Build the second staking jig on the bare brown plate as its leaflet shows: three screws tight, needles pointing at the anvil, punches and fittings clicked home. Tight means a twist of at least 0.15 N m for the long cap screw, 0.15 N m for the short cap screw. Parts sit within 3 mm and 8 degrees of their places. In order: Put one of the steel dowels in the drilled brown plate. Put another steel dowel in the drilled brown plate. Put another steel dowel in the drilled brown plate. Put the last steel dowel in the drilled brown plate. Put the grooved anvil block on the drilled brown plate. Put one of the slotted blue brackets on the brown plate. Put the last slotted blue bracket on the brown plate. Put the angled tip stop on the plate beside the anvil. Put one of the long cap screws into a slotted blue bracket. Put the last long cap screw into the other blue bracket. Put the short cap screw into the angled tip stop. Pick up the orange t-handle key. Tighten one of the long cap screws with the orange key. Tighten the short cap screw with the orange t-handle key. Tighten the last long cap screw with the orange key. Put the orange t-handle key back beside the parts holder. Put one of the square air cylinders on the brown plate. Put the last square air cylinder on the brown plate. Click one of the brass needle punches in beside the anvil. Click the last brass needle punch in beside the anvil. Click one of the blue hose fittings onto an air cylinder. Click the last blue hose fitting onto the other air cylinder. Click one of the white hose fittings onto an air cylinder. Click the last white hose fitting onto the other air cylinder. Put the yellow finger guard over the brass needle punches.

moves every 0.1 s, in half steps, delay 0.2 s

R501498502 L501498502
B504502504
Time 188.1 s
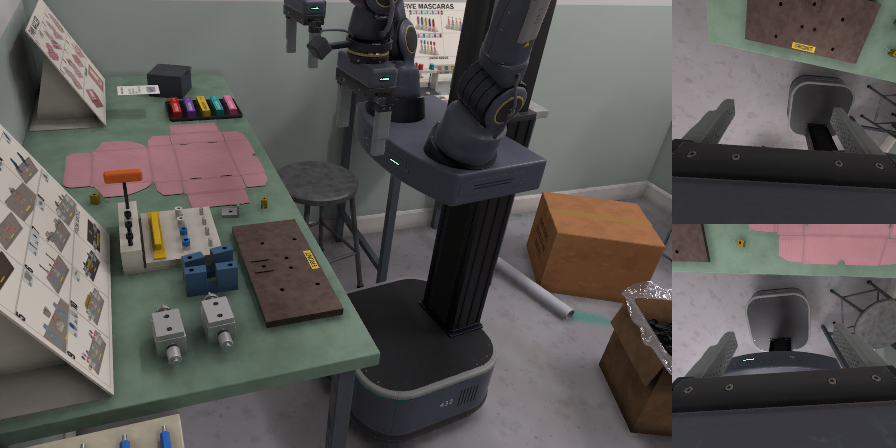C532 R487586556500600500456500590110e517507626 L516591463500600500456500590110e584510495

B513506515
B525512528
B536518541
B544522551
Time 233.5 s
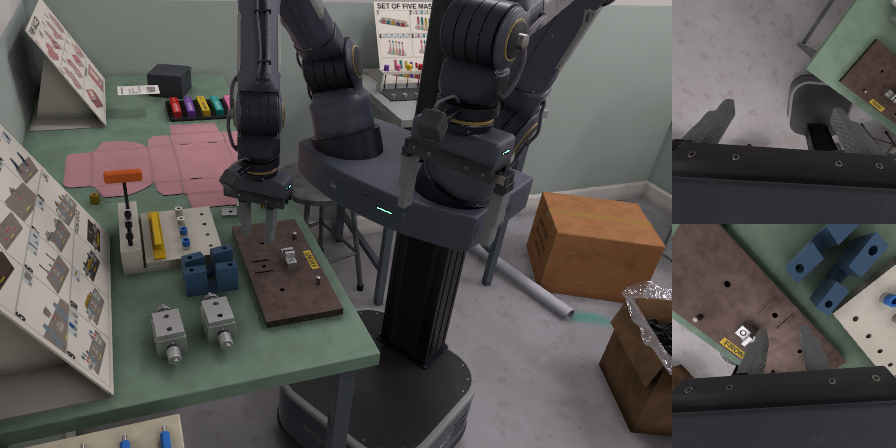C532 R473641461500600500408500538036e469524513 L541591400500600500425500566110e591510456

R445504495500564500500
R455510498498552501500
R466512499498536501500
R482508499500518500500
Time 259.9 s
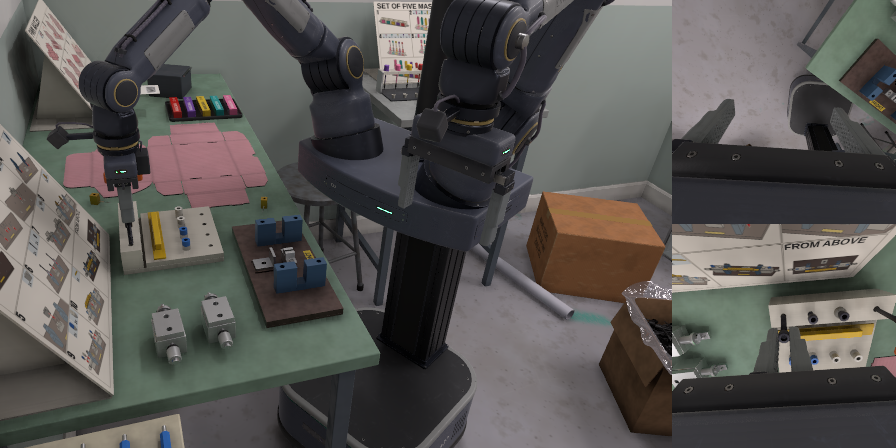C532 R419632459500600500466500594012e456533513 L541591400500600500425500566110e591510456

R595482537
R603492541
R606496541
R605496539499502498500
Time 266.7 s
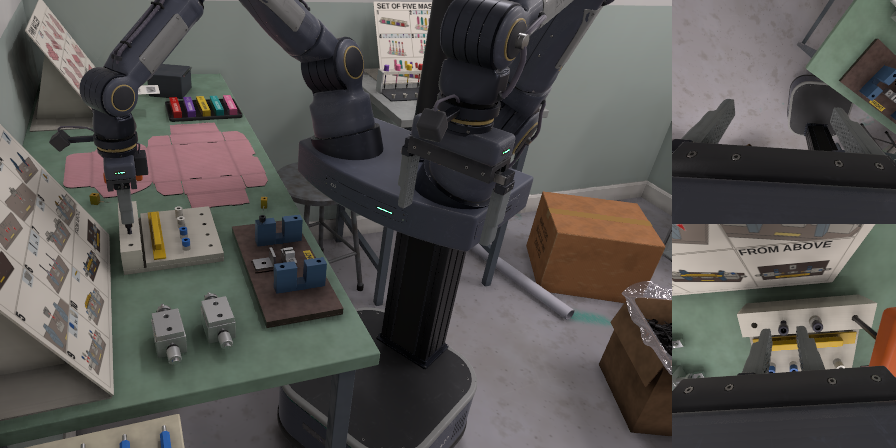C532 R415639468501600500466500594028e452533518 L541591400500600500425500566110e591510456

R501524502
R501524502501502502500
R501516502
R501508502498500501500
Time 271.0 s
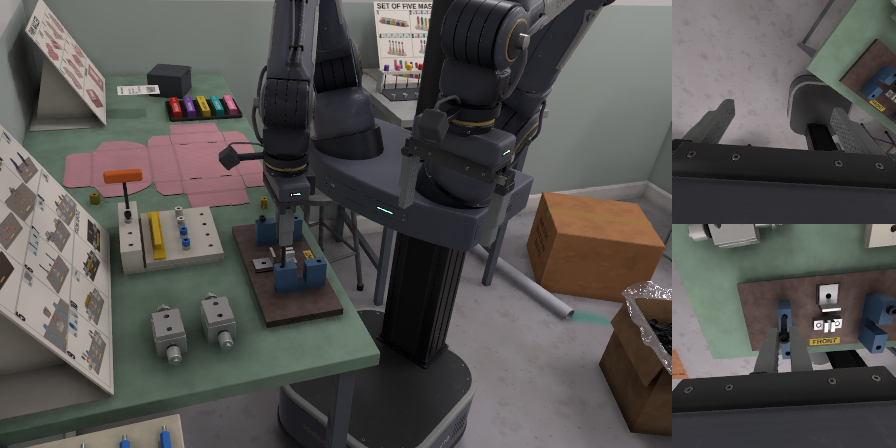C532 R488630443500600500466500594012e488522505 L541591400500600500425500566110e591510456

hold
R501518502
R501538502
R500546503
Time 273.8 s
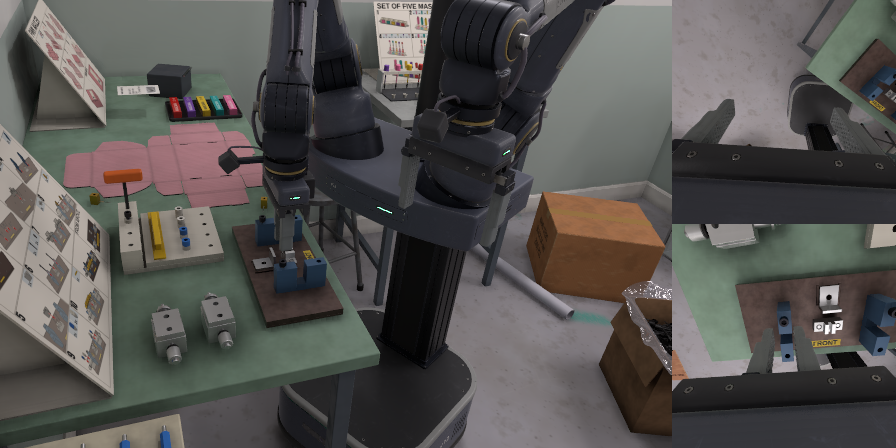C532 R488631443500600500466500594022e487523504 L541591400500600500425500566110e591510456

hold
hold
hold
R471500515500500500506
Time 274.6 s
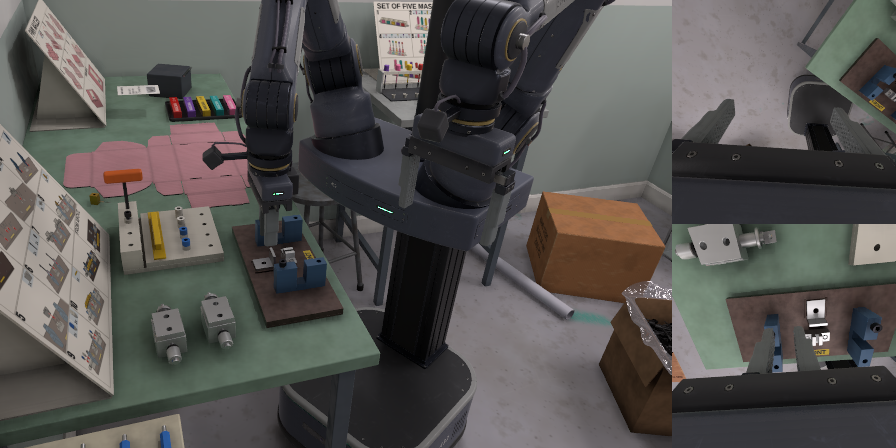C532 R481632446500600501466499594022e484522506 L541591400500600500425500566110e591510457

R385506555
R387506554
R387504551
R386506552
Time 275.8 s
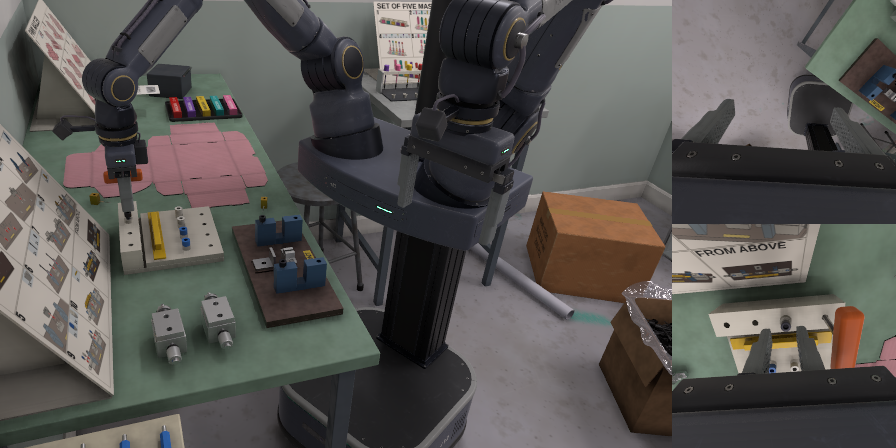C532 R412638477500600500466500594028e451530524 L541591400500600500425500566110e591510457

hold
hold
hold
R501510502
R503520500
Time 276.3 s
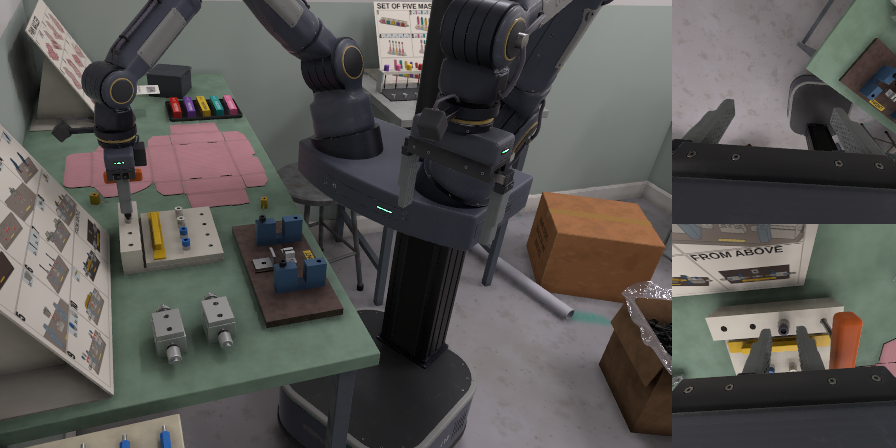C532 R411639478500600500466500594028e451531524 L541591400500600500425500566110e591510457

R503520500
R501514502
R500506503
hold
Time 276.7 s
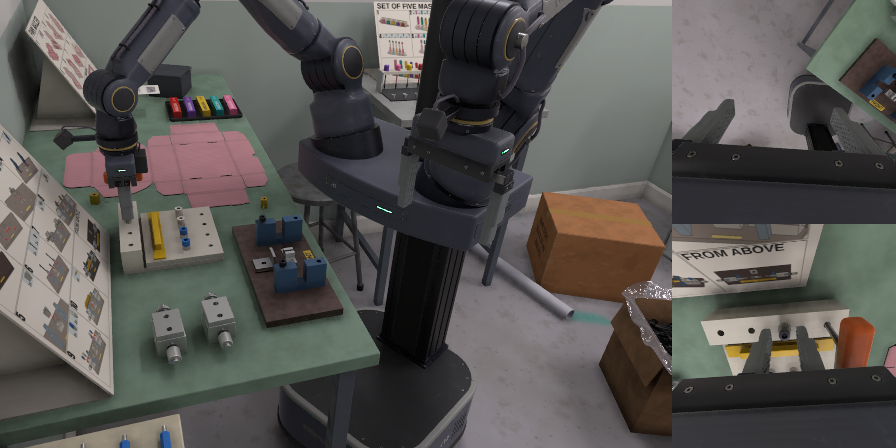C532 R411643477500600500466500594028e450532523 L541591400500600500425500566110e591510457

R501500502
R503500500500500500472
hold
R501498502
hold
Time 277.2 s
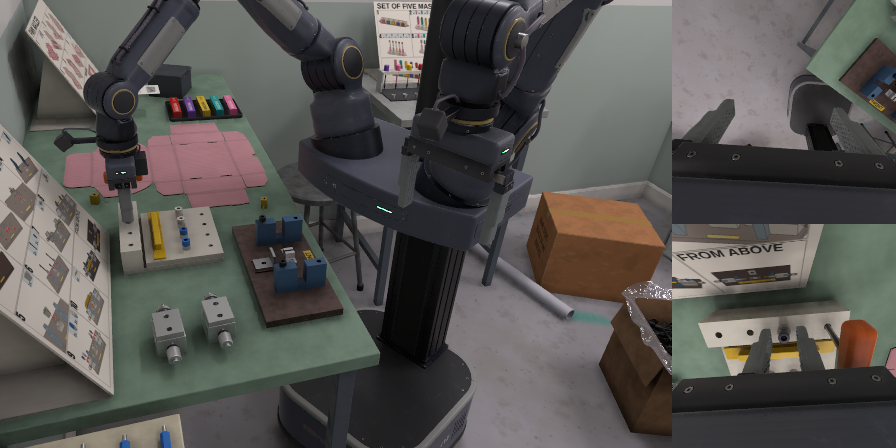C532 R411644477500600500466500594028e449533523 L541591400500600500425500566110e591510457

hold
hold
hold
hold
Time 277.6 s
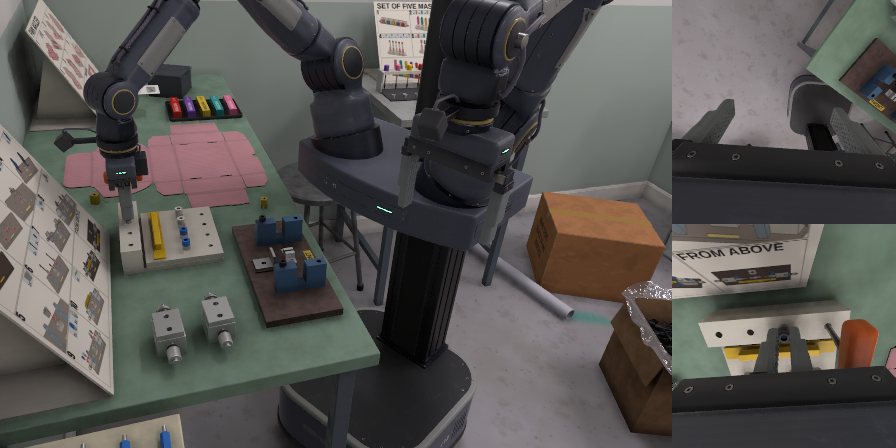C532 R411644477500600500466500594012e449533523 L541591400500600500425500566110e591510457

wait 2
R501484502
R506468501
R531460494
R563462486
R593480475
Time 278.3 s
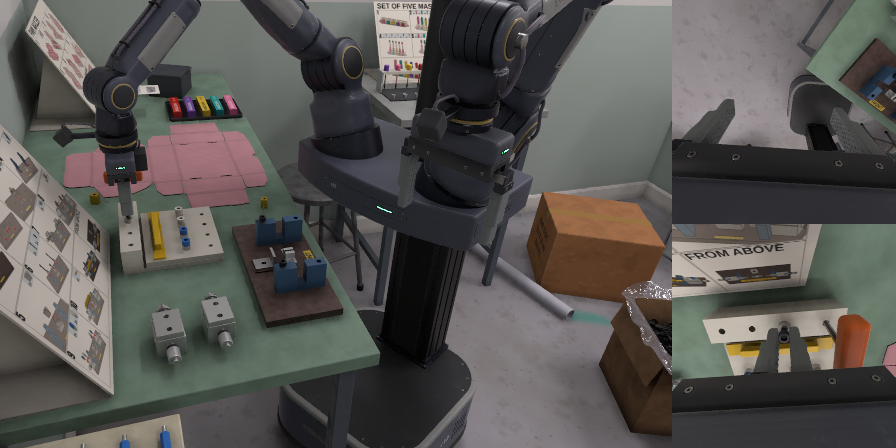C532 R412640477500600500466500594011e451531524 L541591400500600500425500566110e591510457

R610504472
R620514468
R622514470
R620516471
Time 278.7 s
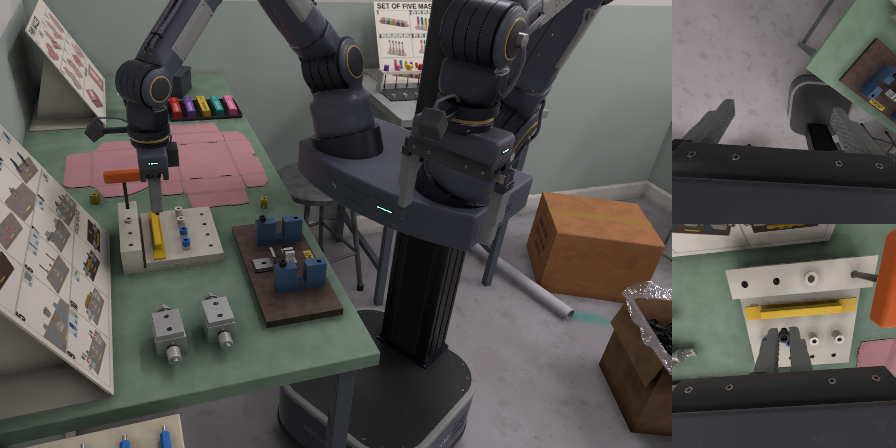C532 R427636473500600500466500594011e460525522 L541591401500600500425500566110e591510457

R617516471
R617516471
R613518472
R591520479e538508465
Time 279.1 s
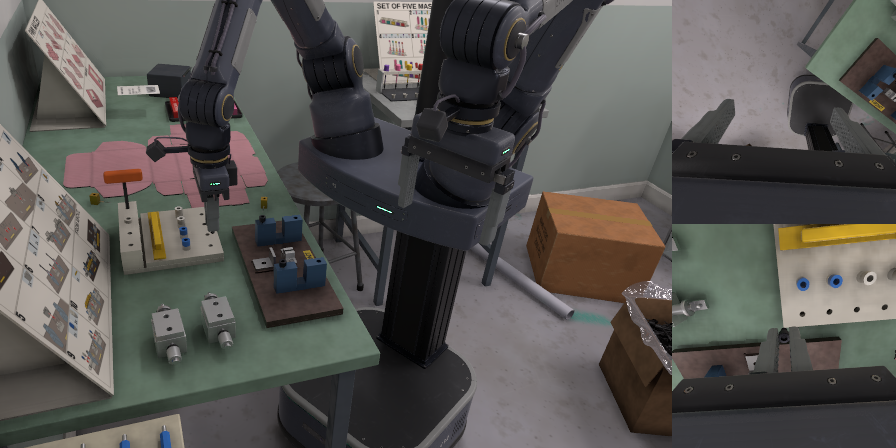C532 R457640465500600500466500594011e471522514 L541591400500600500425500566110e591510457

R562522484e523512471
R531518494
R510508500
R500502503500498500500
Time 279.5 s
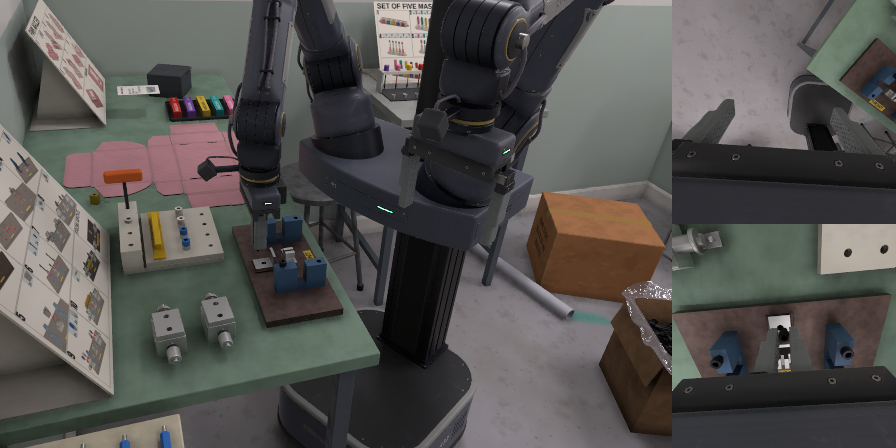C532 R477645460500600500466500594011e481523506 L541591400500600500425500566110e591510457

R500500503
hold
hold
R500510503
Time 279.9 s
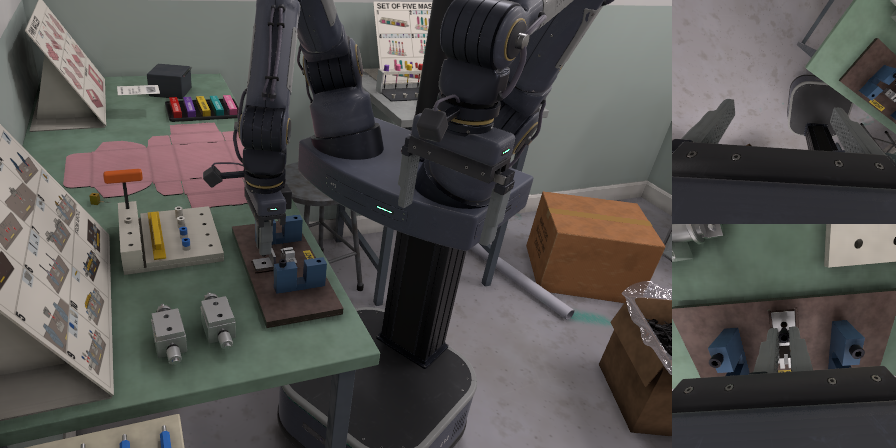C532 R478646460500600500466500594011e481524505 L541591400500600500425500566110e591510457

R500520503499502498500
R500520503
R500516503
R500514503
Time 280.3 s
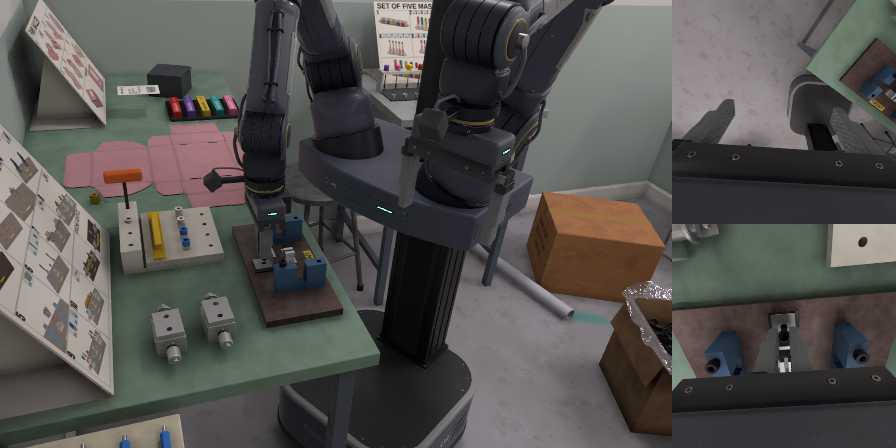C532 R478649460500600500466500594011e481525504 L541591400500600500425500566110e591510457

R498512501
R498508501
R500502503
hold
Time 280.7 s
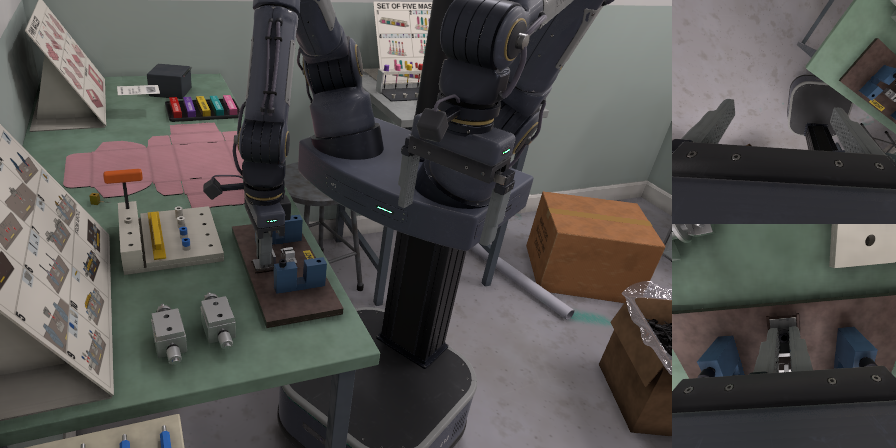C532 R478653460500600500466500594011e480527502 L541591400500600500425500566110e591510457

hold
R500498503500500500515
R500498503500500500511
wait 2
R501486502
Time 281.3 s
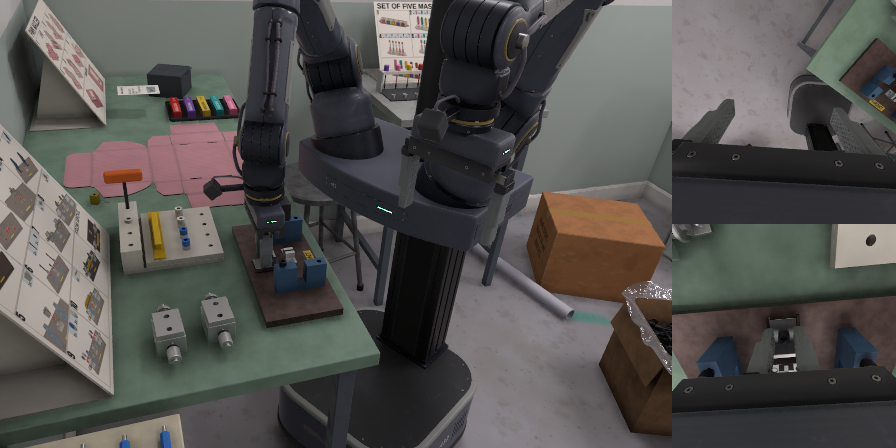C532 R478653460500600500466500594026e480528502 L541591400500600500425500566110e591510457

R501464502
R501448502
R500448503
R500454503
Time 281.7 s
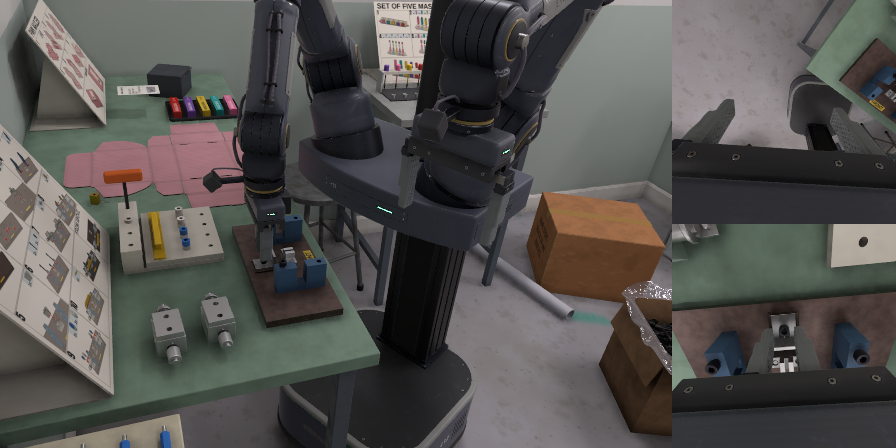C532 R478647460500600500466500594022e481525504 L541591400500600500425500566110e591510457

R501460502
R501474502
hold
R498498501
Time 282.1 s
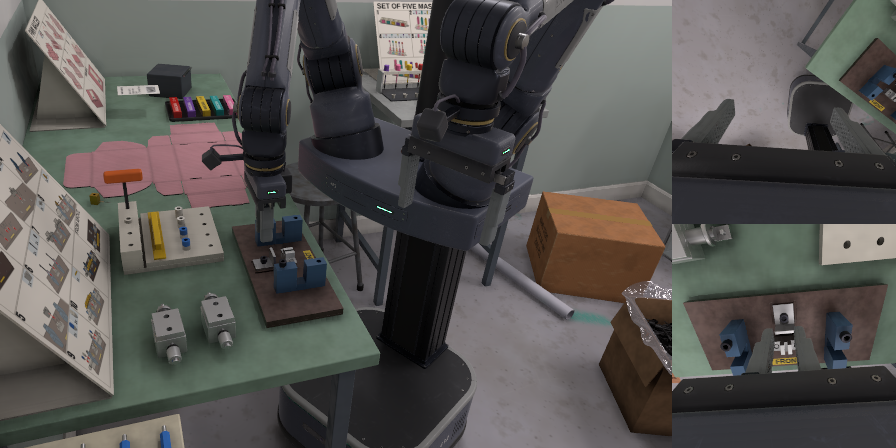C532 R478638460500600500466500594022e481520510 L541591400500600500425500566110e591510457

hold
R500498503
hold
hold
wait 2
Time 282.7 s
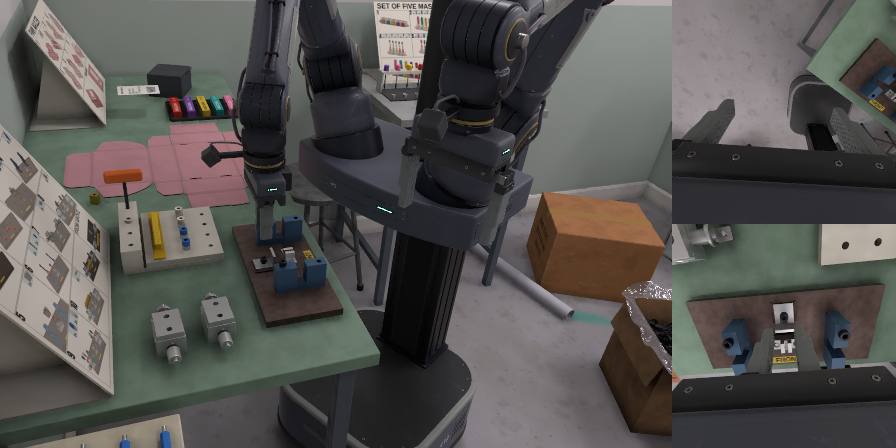C532 R478637460500600500466500594022e481520511 L541591400500600500425500566110e591510457

hold
R485476510500500500512
R461456518
R429458533
R404470543
R390478548
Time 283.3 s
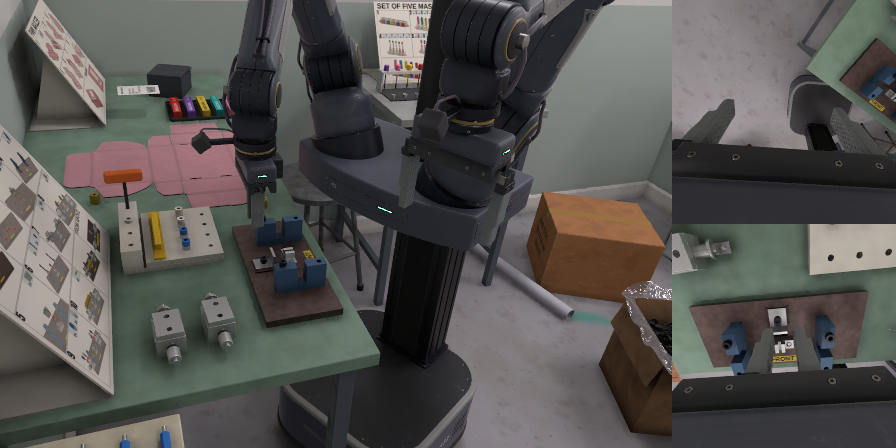C532 R472632462500600500466500594022e480518516 L541591400500600500425500566110e591510457

R389482550
R387482551
R387482551
R390482548
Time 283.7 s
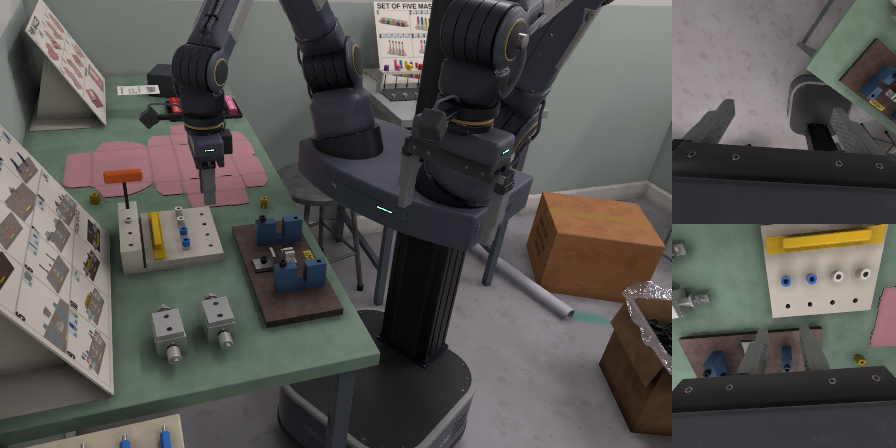C532 R448627472501600500466500594034e471516526 L541591400500600500425500566110e591510457

R389482550
R390484548
R394486546
R416496539
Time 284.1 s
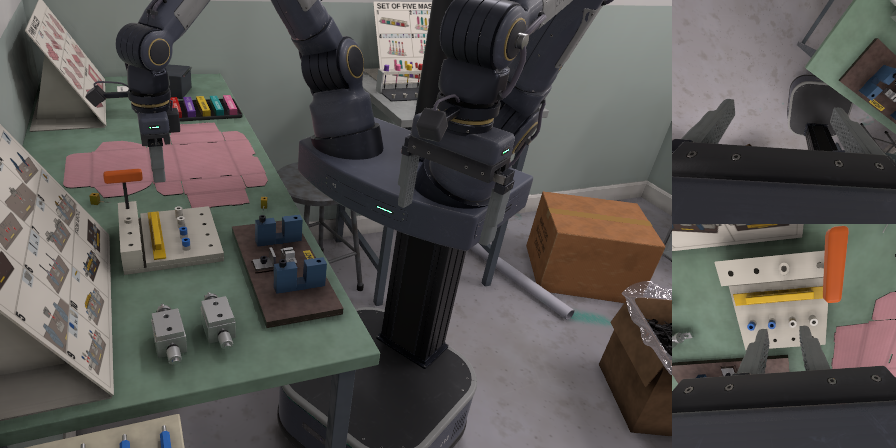C532 R423623483501600500466500594034e462518533 L541591400500600500425500566110e591510457

R443506527500500503500
R472510512
R491506505
hold
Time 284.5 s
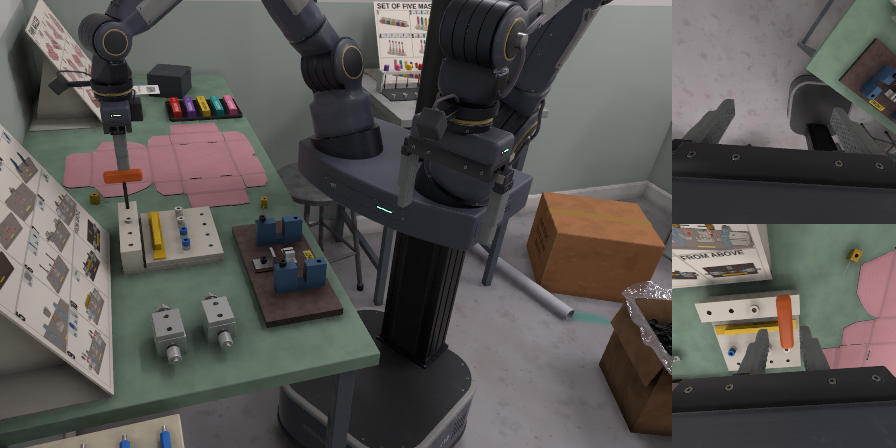C532 R407623490500600500466500594034e456522535 L541591400500600500425500566110e591510457

hold
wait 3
R503498500
hold
R503500500
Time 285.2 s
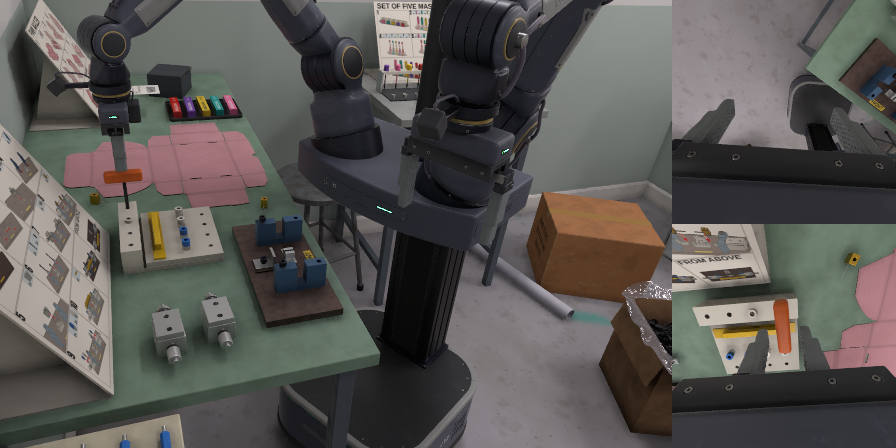C532 R407624490500600500466500594034e455522535 L541591400500600500425500566110e591510457

hold
hold
R501520502500498500500
R500540500
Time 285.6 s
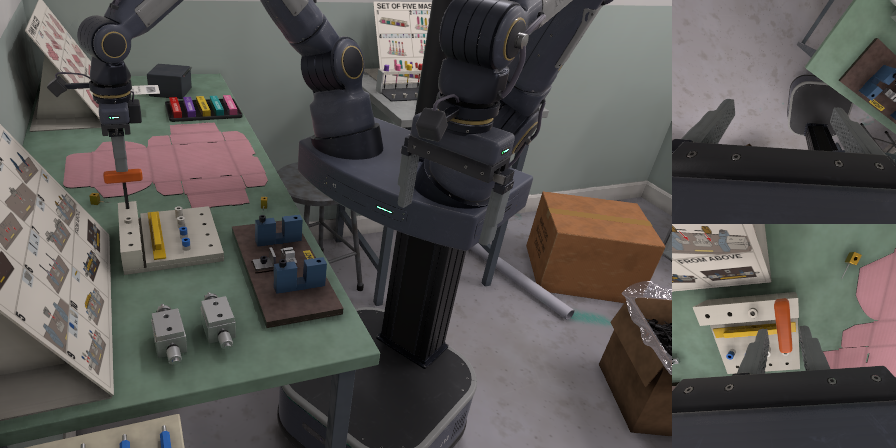C532 R407624490500600500466500594034e455522535 L541591400500600500425500566110e591510457

R500540500500498500500
R501526502
R502512503
hold
